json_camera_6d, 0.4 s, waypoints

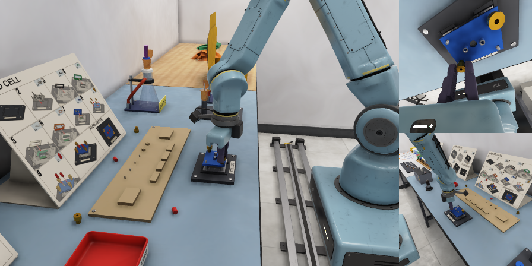R 62 56 873, -2 91 41, 38 -37 85, 15. Base. Camera 459, 1 -92 -40
{"arm": {"position": [0.062, 0.056, 0.873], "rotation": [-0.923, -0.170, 0.345, 0.384, -0.371, 0.846], "gripper": 0.015}, "base": [0.000, 0.000, 0.000]}

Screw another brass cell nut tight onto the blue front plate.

{"arm": {"position": [0.065, 0.058, 0.870], "rotation": [-0.459, -0.367, 0.809, 0.888, -0.180, 0.422], "gripper": 0.005}, "base": [0.000, 0.000, 0.000]}
